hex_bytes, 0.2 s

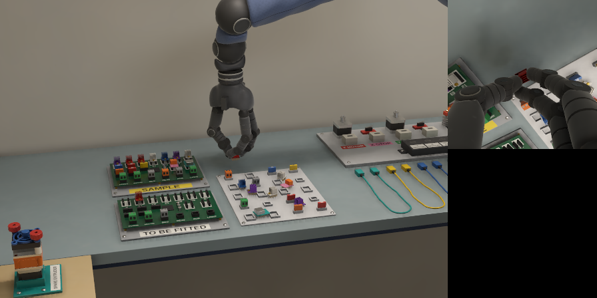R 18 723 1709, 3 100 0, 92 -3 -38, 0, tips 0 -12 175, 15 15 178, -15 -2 173. Base. Camera 774, 0 39 92, 100 1 0

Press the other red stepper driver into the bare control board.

6D979D7057E9822627FFF8008008008007F47FF8007EE805801801802
